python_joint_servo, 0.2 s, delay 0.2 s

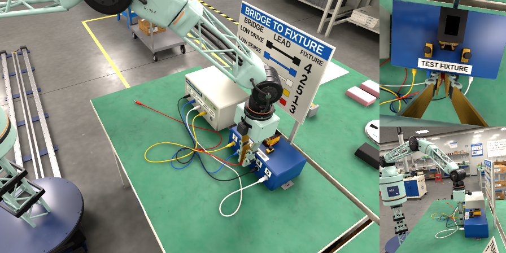R joints -25 77 53 0 51 -33, 965 427 63, -1 -1 -100, 84 -54 -1, 11. Torso joints 321. Base. Camera 1057 -213 841, -32 63 -71, 89 46 1
arm.servo_j([-0.429, 1.349, 0.919, -0.002, 0.889, -0.576])
arm.gripper.move(0.011)
torso.move(0.321)
base.move(0.000, 0.000, 0.000)

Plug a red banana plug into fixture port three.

arm.servo_j([-0.431, 1.348, 0.919, 0.003, 0.875, -0.576])
arm.gripper.move(0.000)
